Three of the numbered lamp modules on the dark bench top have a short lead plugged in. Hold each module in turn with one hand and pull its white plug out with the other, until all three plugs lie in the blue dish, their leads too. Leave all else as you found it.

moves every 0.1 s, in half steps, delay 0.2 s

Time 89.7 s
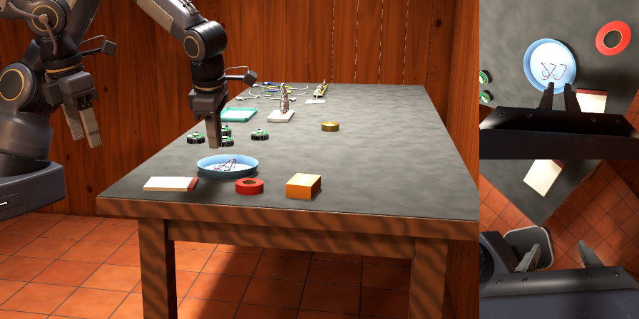C515 R430561514517598513560500420071e349472494 L487576562506596527477527407018e429475582

L497510486
hold
hold
hold
L501516508502500500500
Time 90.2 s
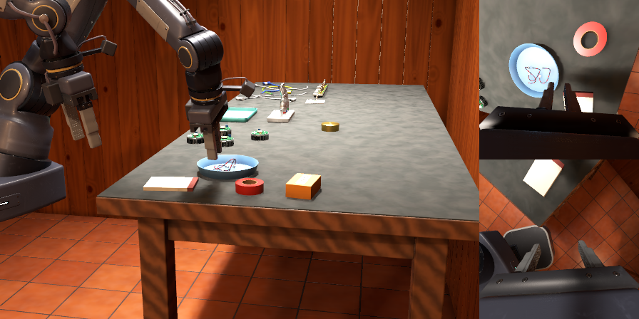C515 R430562514517598513560500420071e349472494 L486579554508596527474528408018e432477578

L503536514
L503548518
L501548516
L499538512
L501526508
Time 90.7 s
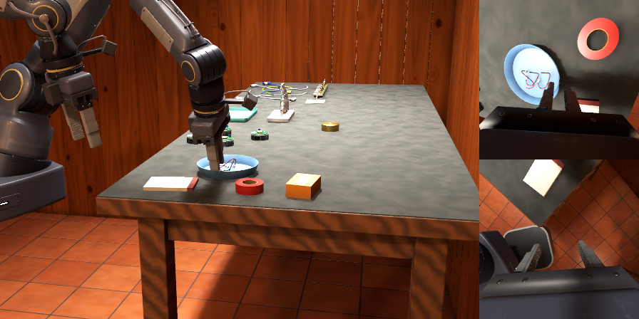C515 R430562514517598513560500420071e350472494 L488587557508596528474529408018e435479577

L500512504
L498502502
hold
L498496500500500500482
hold
hold
